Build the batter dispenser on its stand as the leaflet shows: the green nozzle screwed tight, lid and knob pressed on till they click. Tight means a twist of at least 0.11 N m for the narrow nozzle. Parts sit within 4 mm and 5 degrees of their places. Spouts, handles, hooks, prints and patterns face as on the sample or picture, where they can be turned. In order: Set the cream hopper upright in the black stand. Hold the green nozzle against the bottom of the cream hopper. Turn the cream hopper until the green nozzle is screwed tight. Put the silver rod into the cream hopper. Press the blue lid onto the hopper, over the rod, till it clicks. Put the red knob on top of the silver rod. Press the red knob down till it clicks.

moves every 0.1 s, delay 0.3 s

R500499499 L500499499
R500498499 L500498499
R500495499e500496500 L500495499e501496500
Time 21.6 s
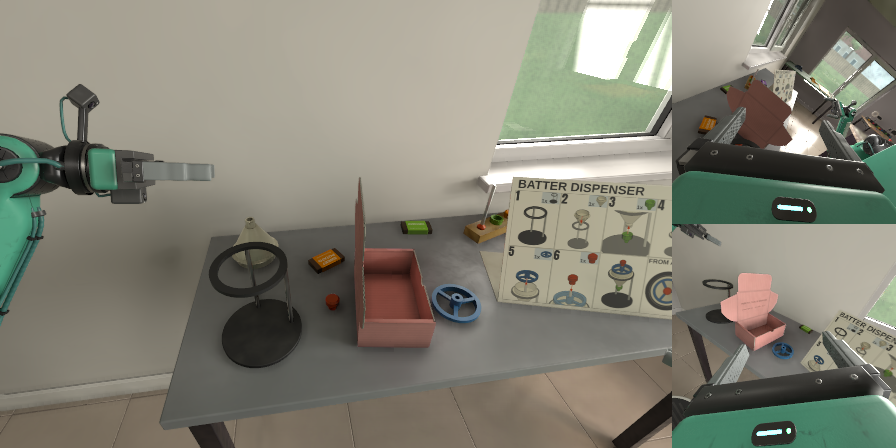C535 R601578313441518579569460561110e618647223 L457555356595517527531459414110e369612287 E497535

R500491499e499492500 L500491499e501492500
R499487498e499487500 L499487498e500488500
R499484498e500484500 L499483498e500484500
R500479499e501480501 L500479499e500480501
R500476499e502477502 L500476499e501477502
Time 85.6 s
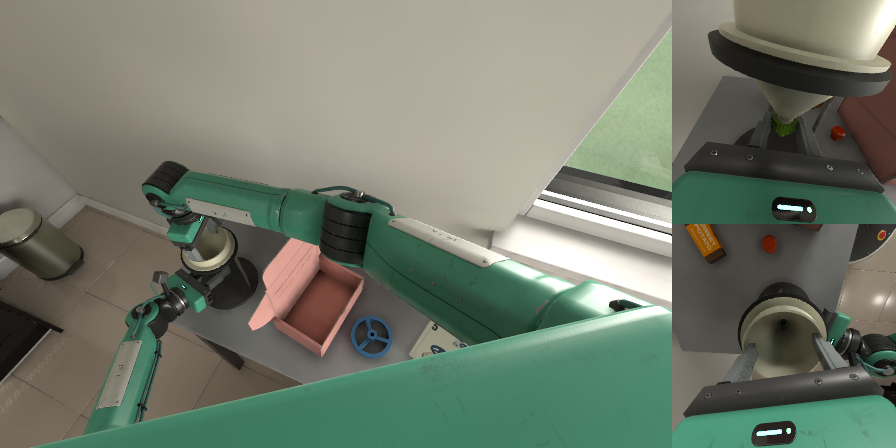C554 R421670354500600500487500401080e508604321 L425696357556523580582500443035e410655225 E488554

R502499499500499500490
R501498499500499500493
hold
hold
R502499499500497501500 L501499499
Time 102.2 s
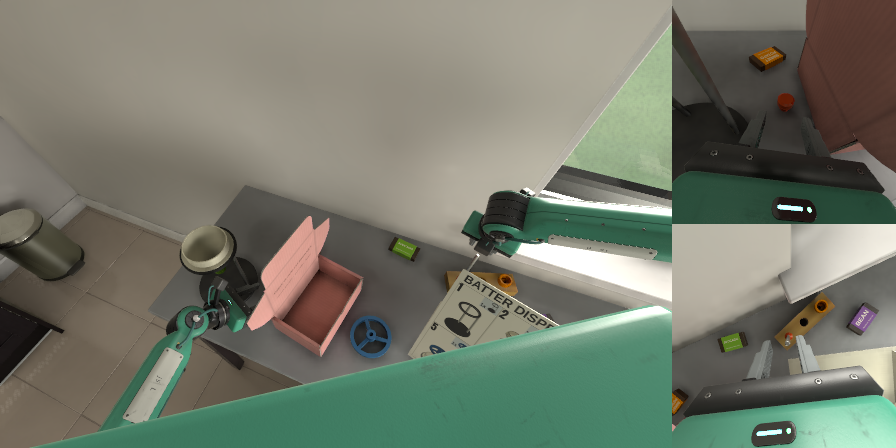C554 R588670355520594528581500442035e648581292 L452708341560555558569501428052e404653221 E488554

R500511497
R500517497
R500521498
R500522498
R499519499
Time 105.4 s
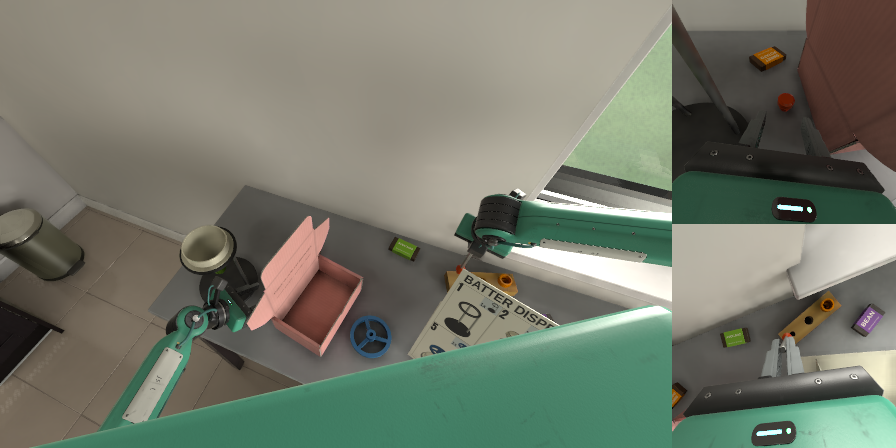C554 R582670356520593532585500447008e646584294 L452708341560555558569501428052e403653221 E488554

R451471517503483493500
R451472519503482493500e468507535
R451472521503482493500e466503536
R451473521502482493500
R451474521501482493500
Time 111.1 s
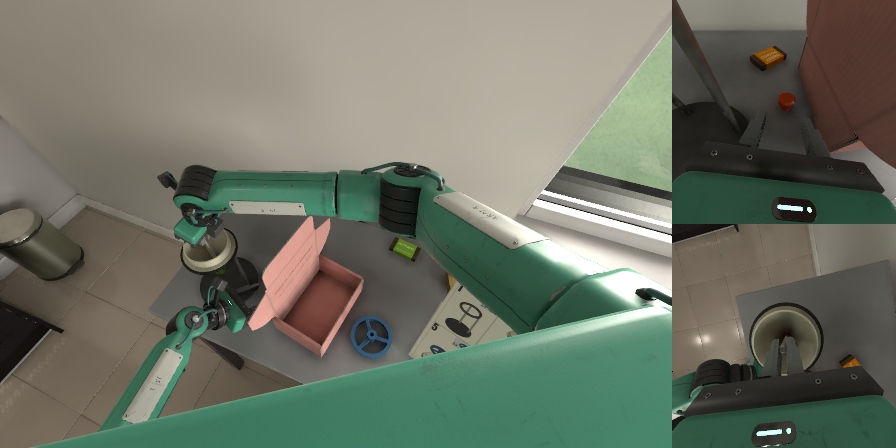C554 R421662354468594514540500592010e531603335 L453709341560554558569500428052e404653220 E488554

hold
hold
hold
R501493499
R502487499
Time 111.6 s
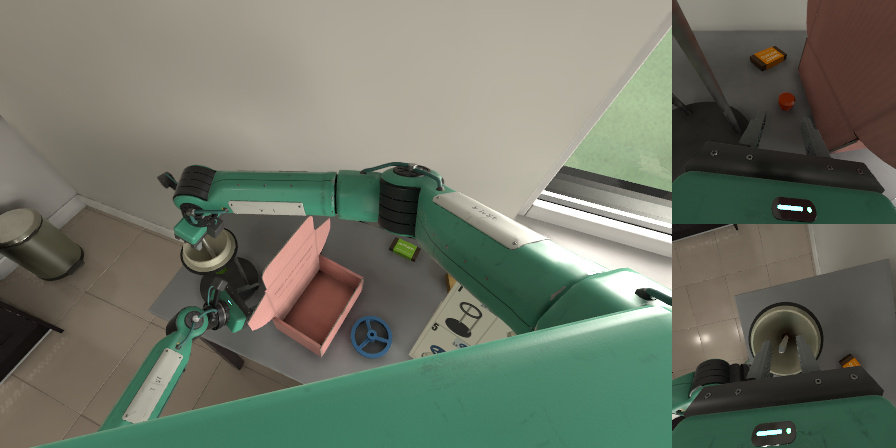C554 R421662354468594514540500592035e531603335 L453709341560554558569500428052e404653220 E488554

R505478498500501500500
R509472495499503500515
R518468490497506499500
R528469486496509498500
R538471481495513497500
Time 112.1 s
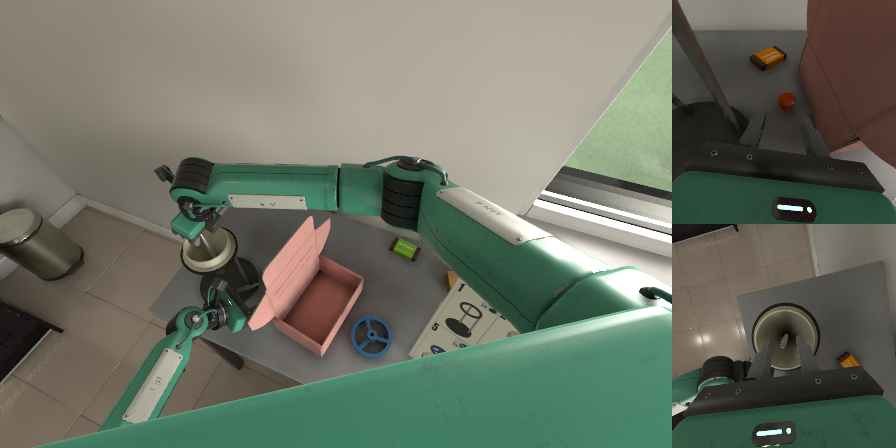C554 R422656354468594514541500591036e532601336 L453709341560554558569500428052e405653220 E488554

R545475476493516496500
R549477474493517496500
R550479473493517496500
R551481473492517496500
R551484474493516496500e535508499
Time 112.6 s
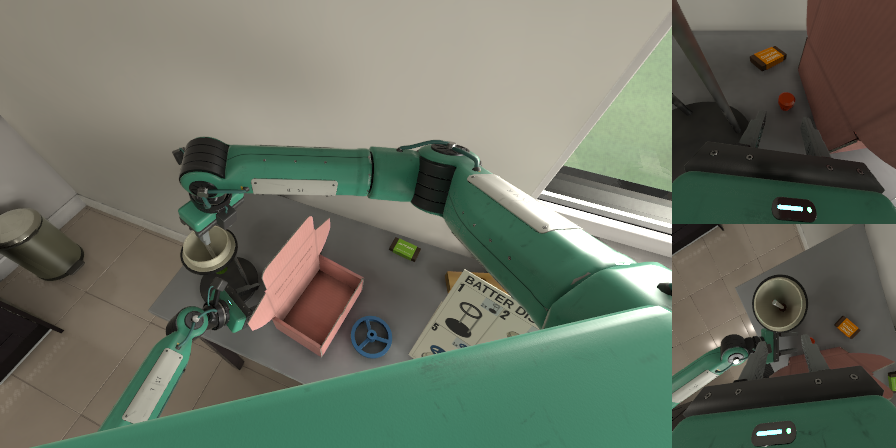C554 R439641345475596512559506580050e544597341 L453709341560554558569500428052e404653220 E488554

R551492474494513497500e537510497
R551500475495509498500
R551508476497506498500
R552515476498503498500
R551519477
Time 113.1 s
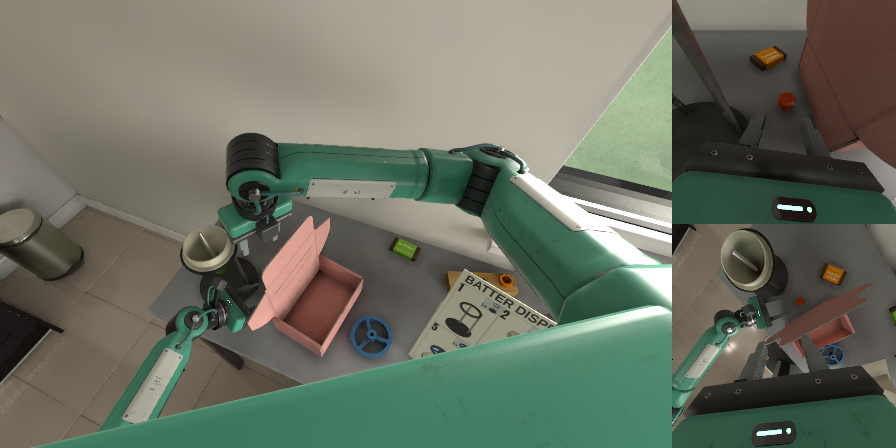C554 R465634332483598506579510561050e563599341 L453708341560554558569500428052e404653220 E488554

R549522478
R545527481500498500500
R540533484501495501500
R533540489503491501500
R528546493504487502500
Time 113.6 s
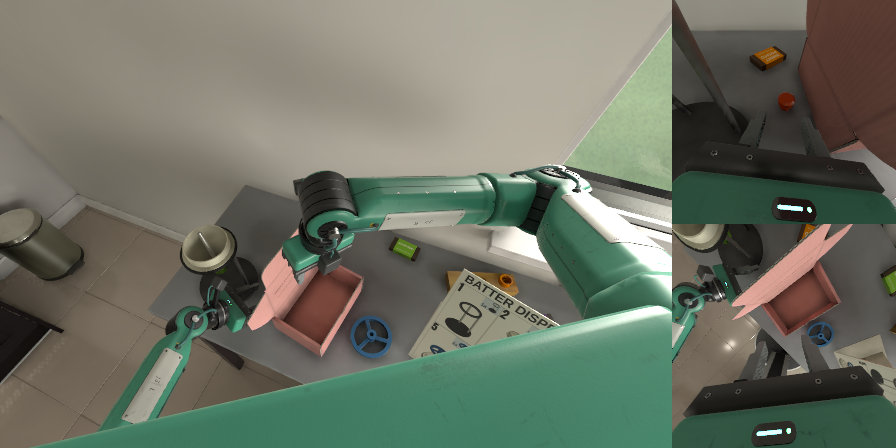C554 R491643321484599505581510557050e587604335 L452708341560555558569500428052e404653220 E488554

R524550496505485502500
R523552497506484503500
R522552497506484503500e526502479
R522552497506484503500e522500481
R521552497506484503500e519502482
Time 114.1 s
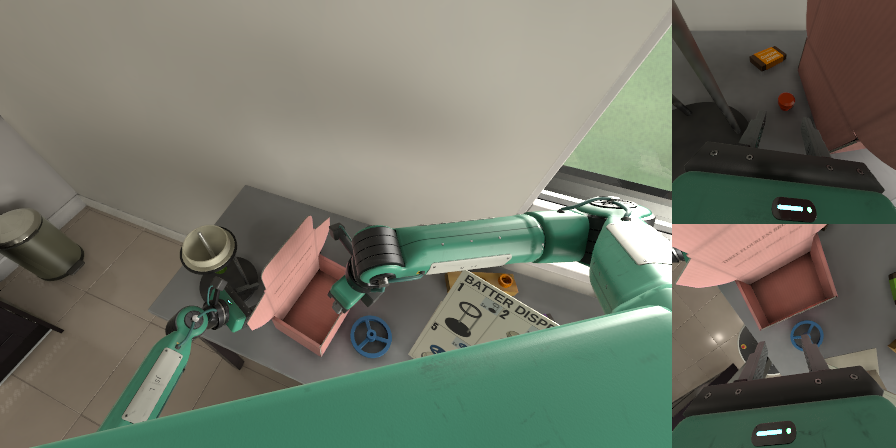C554 R506666317480598507568508573050e609609322 L452708341560555558569500428052e404653221 E488554

R521551496506484503500e515503483
R519546496505486502500
R517538498504488502500
R511528498503491502500
R507517498502495501500
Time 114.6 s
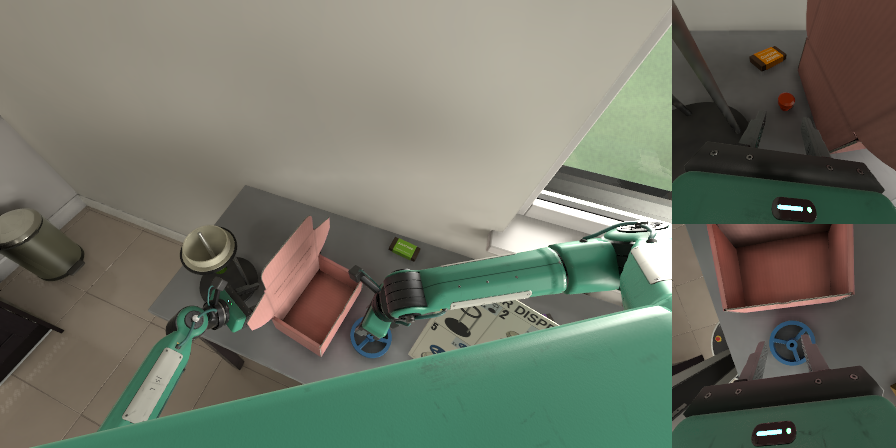C554 R517694316472595511543503590050e620611312 L452709341560555558569501428052e404653221 E488554

R503508499501498500500
hold
R500499499
hold
hold
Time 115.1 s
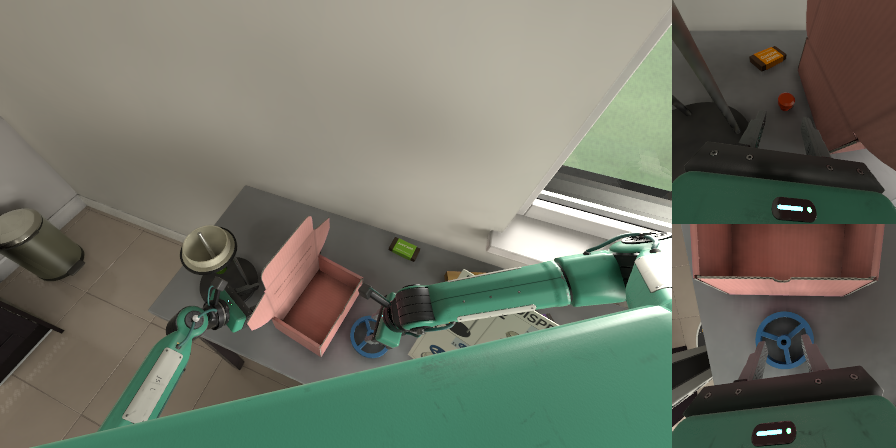C554 R522706315469594511532500595050e622612308 L452709341560555558569501428052e404653221 E488554

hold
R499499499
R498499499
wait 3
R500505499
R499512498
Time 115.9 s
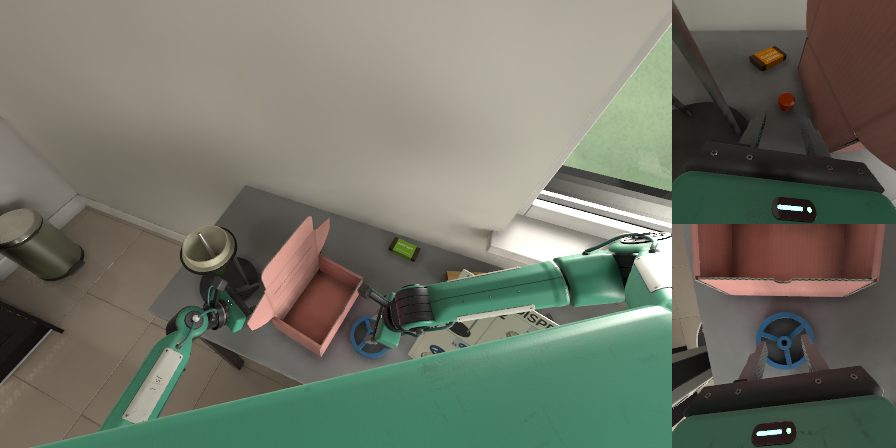C554 R521705315469594511532500595050e622612308 L452709341560555558569500428052e404653221 E488554

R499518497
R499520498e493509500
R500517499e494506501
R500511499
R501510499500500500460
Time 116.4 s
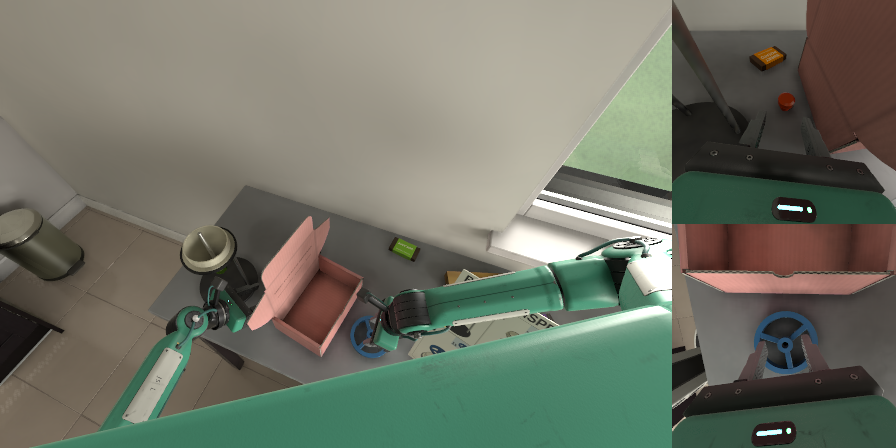C554 R521711315469594511532500595050e621615307 L452709341560555558569500428052e404653221 E488554

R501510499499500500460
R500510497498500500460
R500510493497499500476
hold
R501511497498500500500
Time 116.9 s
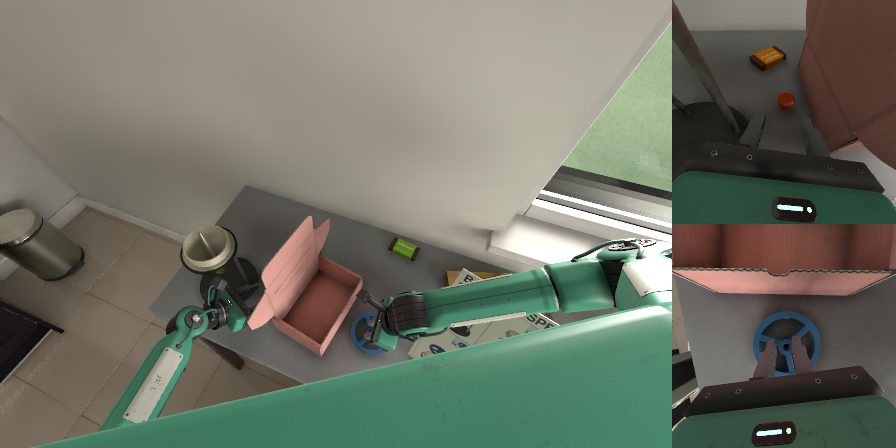C554 R521713317468594513533497594014e620616308 L452709342560555558569501428052e404653221 E488554

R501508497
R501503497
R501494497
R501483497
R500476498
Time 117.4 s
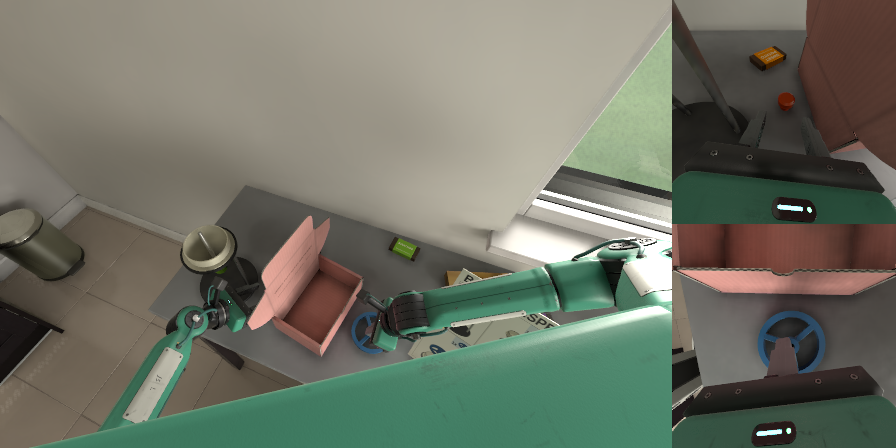C554 R521712316468594512532499595000e620616308 L452709341560555558569500428052e404653221 E488554

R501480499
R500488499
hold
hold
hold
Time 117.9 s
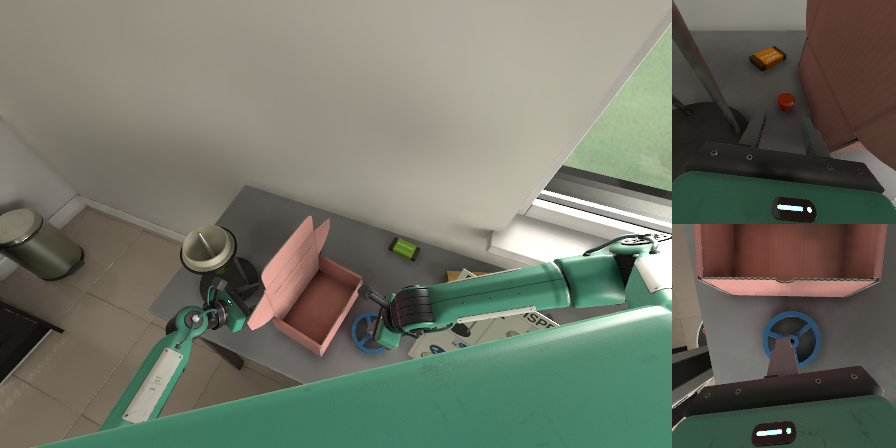C554 R521705315468594511532500595000e622613308 L452708341560555558569501428052e404653221 E488554

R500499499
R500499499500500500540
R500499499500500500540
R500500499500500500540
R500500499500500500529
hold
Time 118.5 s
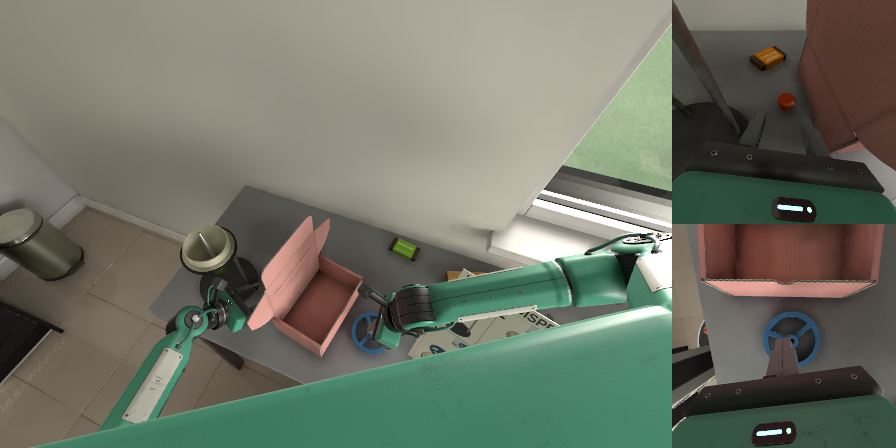C554 R521704315468594511532500595010e623612308 L452708341560555558569501428052e404653221 E488554

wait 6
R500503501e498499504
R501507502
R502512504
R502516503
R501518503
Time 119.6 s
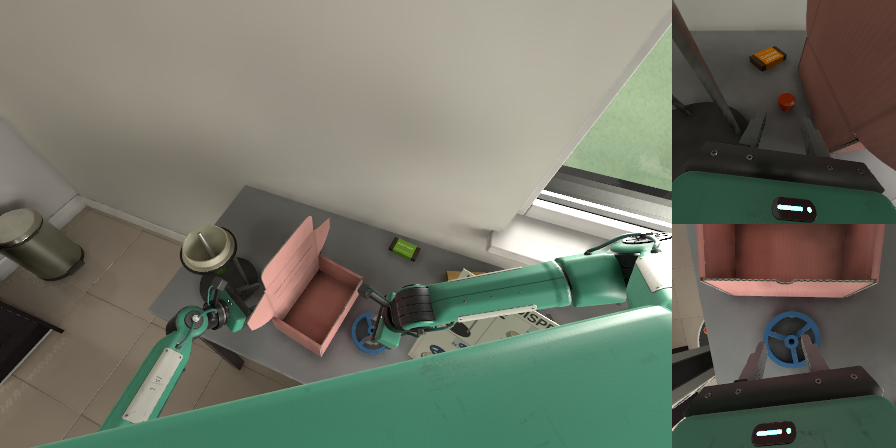C554 R521705315468594511532500595050e622612308 L452708341560555558569501428052e404653221 E488554

R501517502
R501512501
R501507500
R500503499
hold
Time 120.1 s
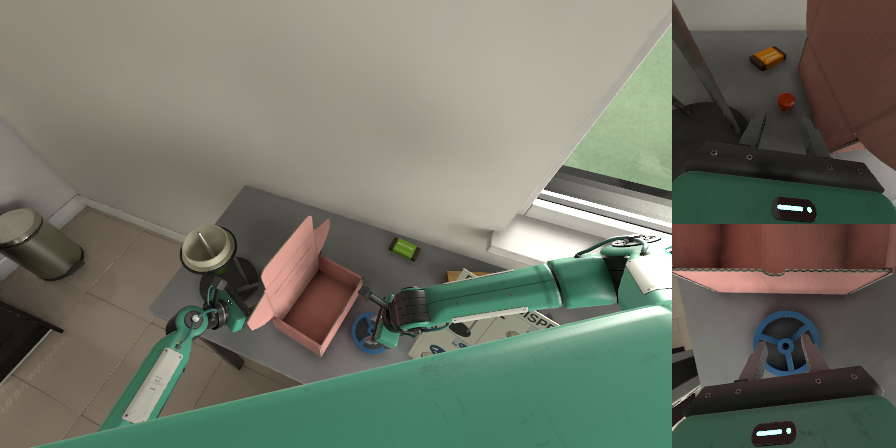C554 R522713317468594511532500595050e620615308 L452708341560555558569500428052e404653221 E488554

hold
R500499499501500500460
R500499499501500500460
R500499499500500500460
R500499499500500500475
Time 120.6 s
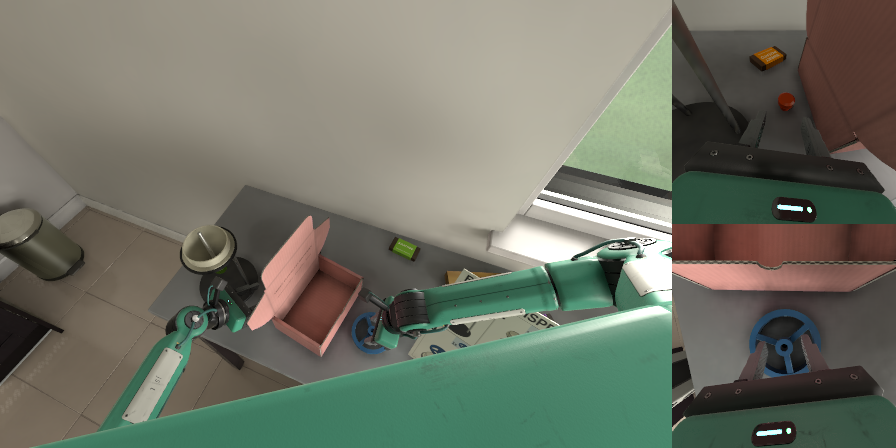C554 R522715317468594511532500595050e620616308 L452708341560555558569501428052e404653221 E488554

hold
R500494499
R500488499
R499480499e504489506
R499476499
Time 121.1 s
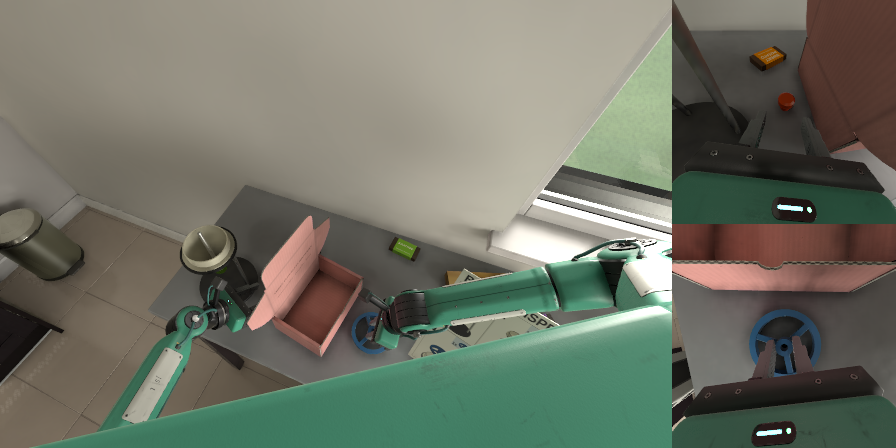C554 R522715317468594511532500595025e620616307 L452708341560555558569500428052e404653221 E488554

R500478499
R500484499
R500491499
hold
hold
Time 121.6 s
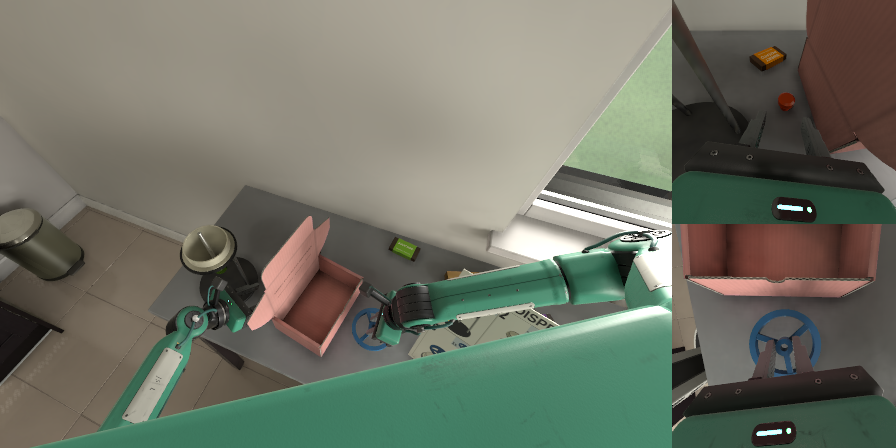C554 R522706317468594511532500595025e622611309 L452708341560555558569500428052e404653221 E488554

hold
R497491500
R494480500
R490465501501499499500
R487454501502498499500e499486512
R485447501503498499500e497484515
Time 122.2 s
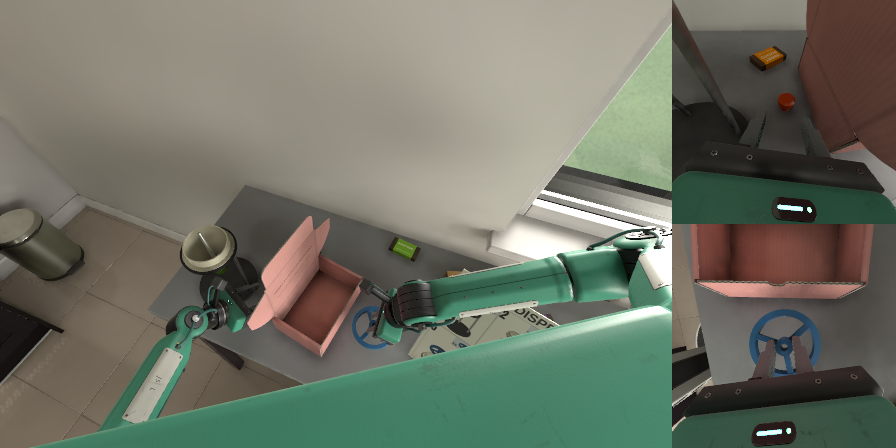C554 R522703317468594511532500595025e623610309 L452708341560555558569500428052e404653221 E488554

R484444502503498499500e495485516
R484443501502498499500e492486517
R484443501502498500500e489485518
R483444501502499500500e487484520
R484444502503499499500e484483522
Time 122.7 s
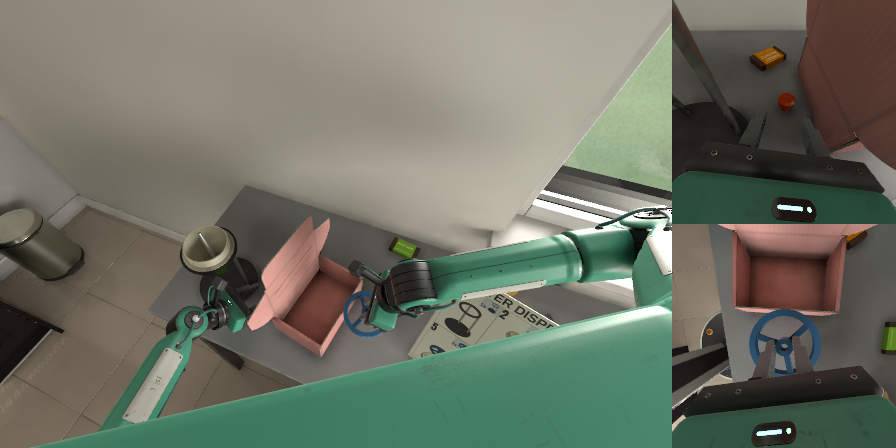C554 R515679318469594514530496595025e622604315 L452709341560555558569500428052e404653221 E488554

R484444502503498499500e482482523
R483445502502498499500e479481524
R480449503502500500500e474483524
R475455506502502500500e468485525
R466469510501504500500e459491525
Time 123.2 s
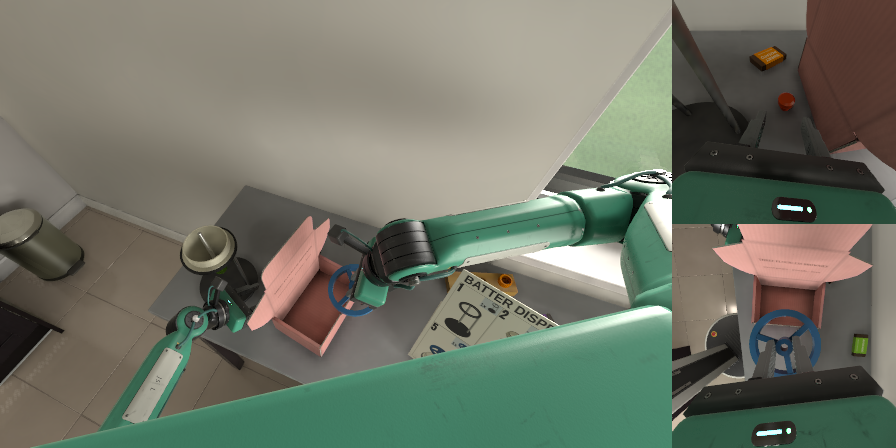C554 R507650319470594517527491596025e616595326 L452709341560555558569500428052e404653221 E488554

R456482515500507501500e451499523
R449492519499510501500e446502521
R447496520499511501500e444503517
R447497520500511502500
R447497520500512502500
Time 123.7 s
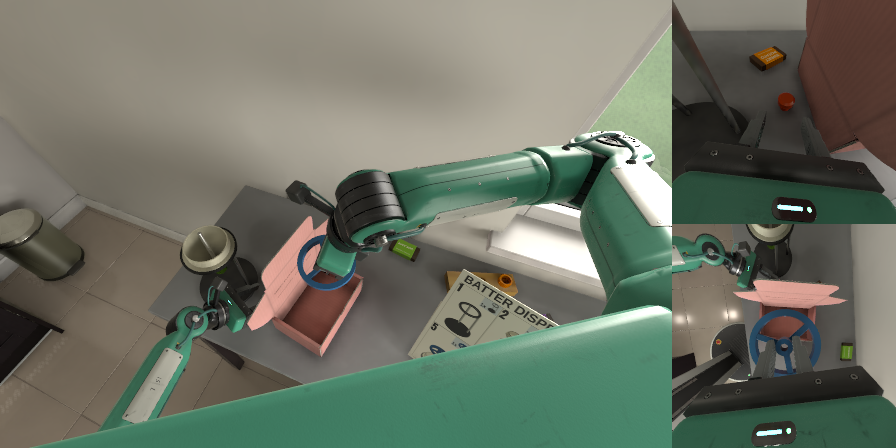C554 R492630324471594521531489594025e596589338 L452709341560555558569501428052e404653221 E488554

R448498519500512502500
R449501518499513502500
R451509517499515502500
R454516515499517502500
R456522513498518502500
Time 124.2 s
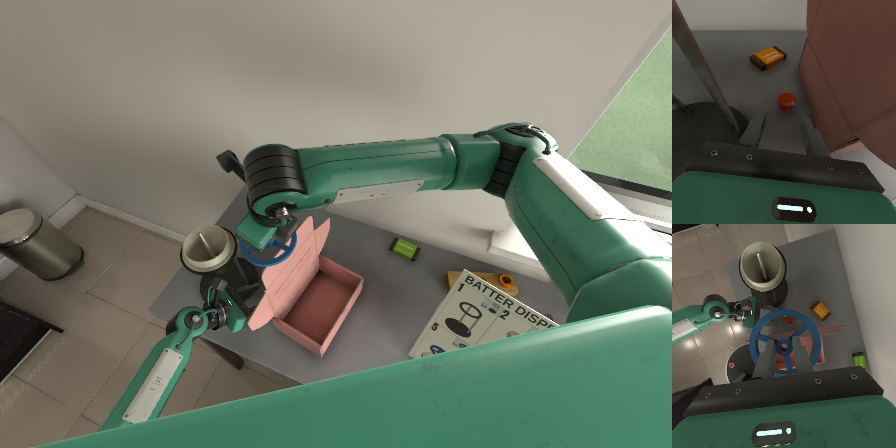C554 R464629335474594524551491586025e567591344 L453708341560555558569500428052e404653220 E488554

R457524512498519503500
R459525512498519503500
R462524511499518502500
R471519508499514502500
R481513505499509502500
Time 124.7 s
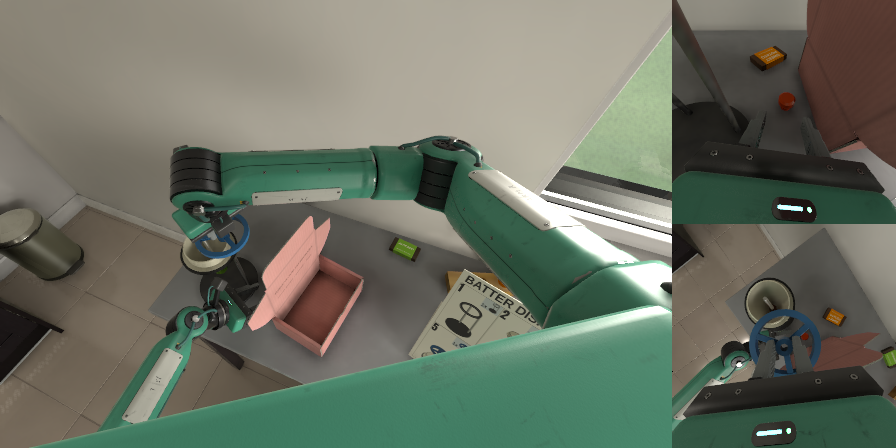C554 R439637343480594528575497567025e542596341 L453708341560555558569500428052e404653220 E488554

R493506503500505501500
hold
hold
hold
hold
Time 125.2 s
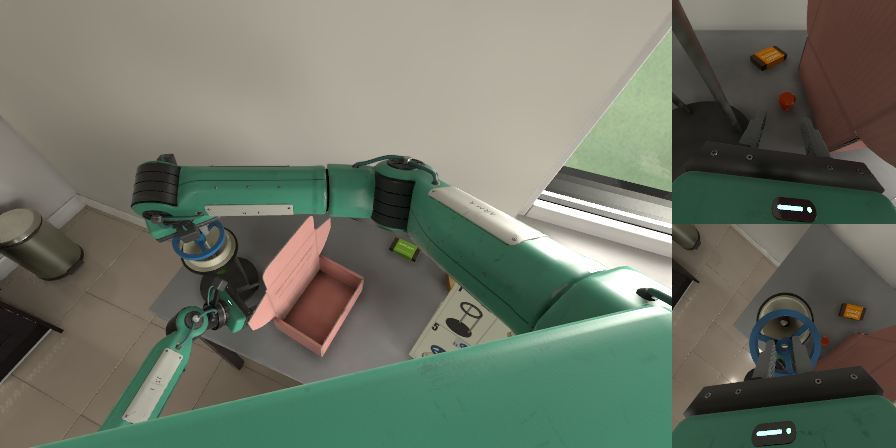C554 R425646347484594529587500549025e527599335 L453709341560554558569500428052e405653220 E488554

hold
hold
R502499499
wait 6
R500500503
R497502508
R494505514
R492507516
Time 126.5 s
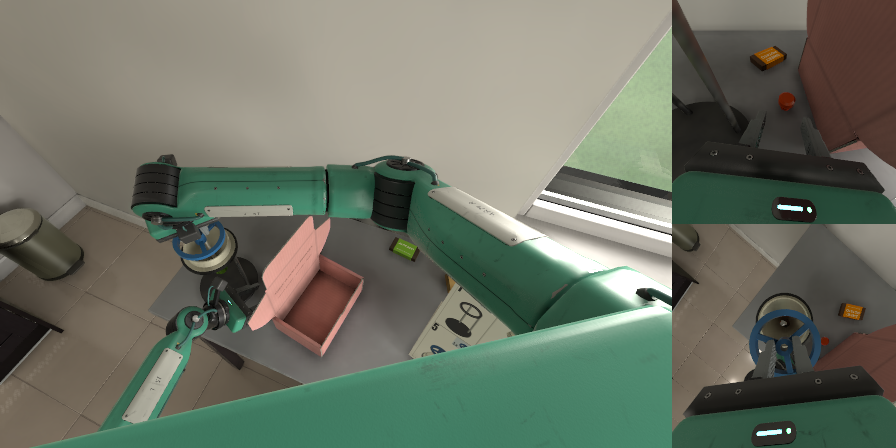C554 R425646347484594530587500549025e527599335 L453708341560554558569500428052e404653220 E488554

R493507513
R497507507
R500508502
R501508500
R501506499
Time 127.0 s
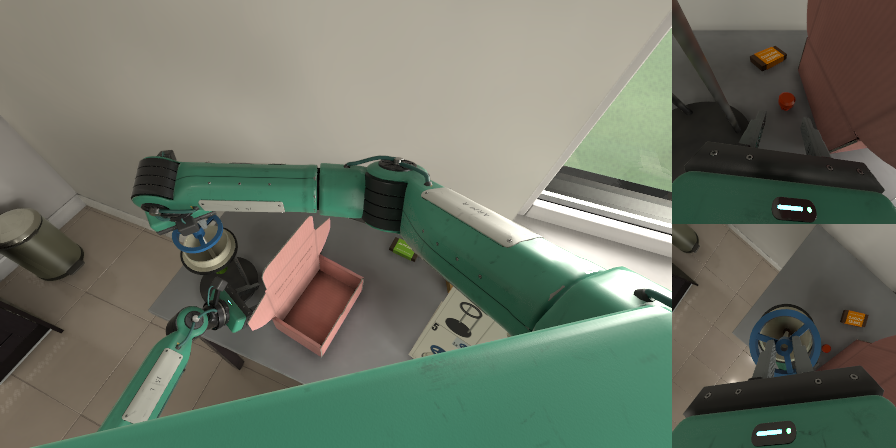C554 R421649354484594529587500548025e524599333 L453709341560554558569500428052e405653220 E488554

R501503499
hold
hold
R502499499
hold
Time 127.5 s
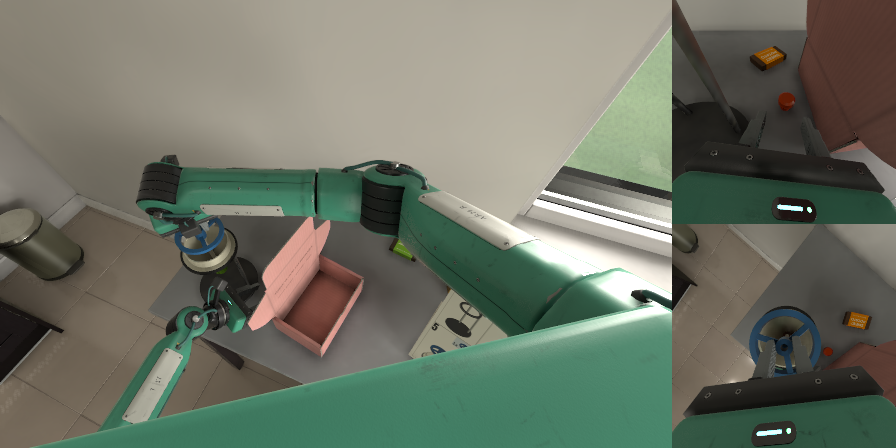C554 R421653355484594530587500549025e523600333 L453708341560554558569500428052e404653220 E488554

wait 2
R501503499
R501508499
R501514499
R501517499
R501516499
R501513499
